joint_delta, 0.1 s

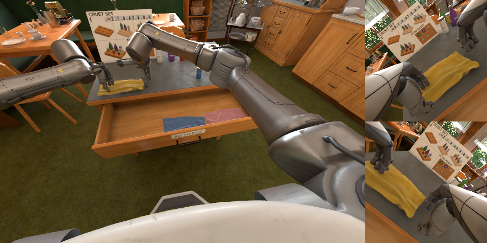R joints 85 19 -60 60 -128 75 -130, 752 96 853, 0 -1 -100, 99 12 -1, 42, tips 14 22 134, 25 80 135, 7 81 135, -11 81 131. L joints 69 64 -68 103 57 -64 60, 740 284 854, 0 0 -100, -100 3 0, 40, tips 14 -23 134, 25 -78 135, 6 -79 135, -11 -79 131. Torso joints 560. Base. Camera 131 -9 1252, 61 -11 -79, -17 -99 0

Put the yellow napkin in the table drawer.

R499503501503501500500500t500500500m500499500r500499500 L502498499501499497501501t500500500m500500499 B500539500
